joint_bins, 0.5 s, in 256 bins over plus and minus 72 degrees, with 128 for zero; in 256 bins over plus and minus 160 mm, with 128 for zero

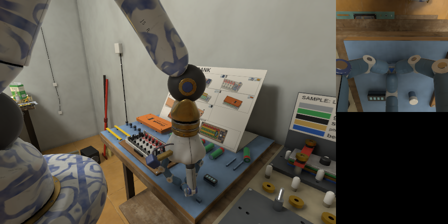R joints -8 23 -27 130 20 31 -105, 392 -96 879, 0 0 -100, 33 94 0, 12, tips 0 -14 132, 12 7 132, -12 7 133. Torso joints 529. Base. Camera 197 -349 1184, 48 81 -33, 86 -51 -1

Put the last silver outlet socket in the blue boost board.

114 119 118 127 121 138 161 0 128 128 128 128 128 128 128 128 128 128 128 128 128
